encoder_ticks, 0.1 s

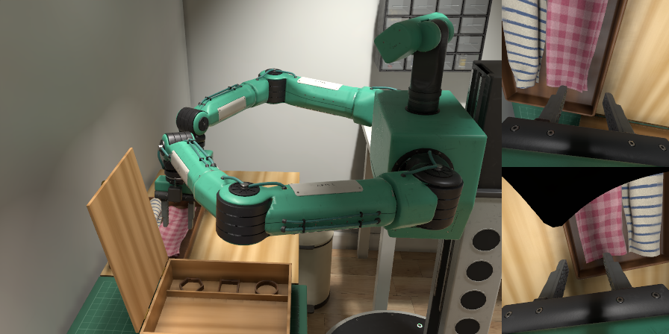R joints 95 25 -94 85 95 -82 -30, 659 -72 871, 5 11 -99, 100 0 5, 52. L joints 95 24 -94 85 88 -93 -29, 660 105 872, 6 12 -99, -100 0 -6, 54. Torso joints 495. Base. Camera 340 1185 1575, 10 -89 -44, -99 -10 -2
3131,2338,981,3019,3131,1121,1701,52,3132,2318,980,3011,3051,990,1716,54,495,0,0,2048

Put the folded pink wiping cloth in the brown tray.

3173,2369,982,3108,3160,1070,1760,70,3154,2365,1010,3107,3103,967,1770,70,494,0,0,2048
